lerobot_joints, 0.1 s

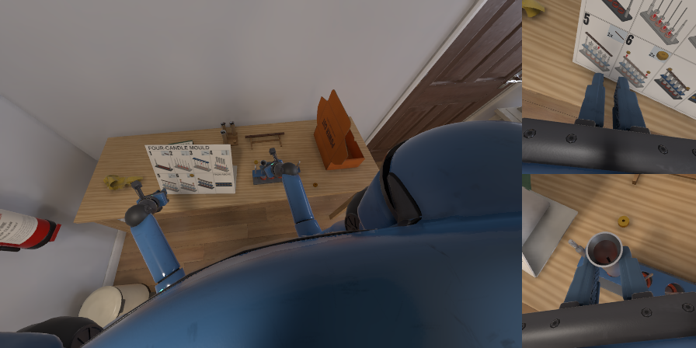R joints 10 -6 99 22 -54 147, 543 -227 948, 67 19 -71, 27 -96 0, 27. L joints 13 -5 109 14 -61 160, 550 276 1013, 70 -6 -71, -8 -100 0, 16. Torso joints 830. Base. Camera 91 -24 1739, 46 -18 -87, -37 -93 0
{"right_j1.pos": 9.9, "right_j2.pos": -6.0, "right_j3.pos": 98.8, "right_j4.pos": 22.4, "right_j5.pos": -53.5, "right_j6.pos": 147.4, "right_grip.pos": 29, "left_j1.pos": 13.1, "left_j2.pos": -5.2, "left_j3.pos": 109.4, "left_j4.pos": 14.1, "left_j5.pos": -61.4, "left_j6.pos": 160.4, "left_grip.pos": 17, "t1.pos": 830.2, "forward.pos": 0.0, "left.pos": 0.0, "turn_left.pos": 0.0}

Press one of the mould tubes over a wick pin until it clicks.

{"right_j1.pos": 9.9, "right_j2.pos": -5.8, "right_j3.pos": 95.9, "right_j4.pos": 23.2, "right_j5.pos": -51.1, "right_j6.pos": 146.1, "right_grip.pos": 0, "left_j1.pos": 13.1, "left_j2.pos": -5.1, "left_j3.pos": 109.3, "left_j4.pos": 14.0, "left_j5.pos": -61.4, "left_j6.pos": 160.4, "left_grip.pos": 17, "t1.pos": 830.2, "forward.pos": 0.1, "left.pos": -0.1, "turn_left.pos": 0.0}
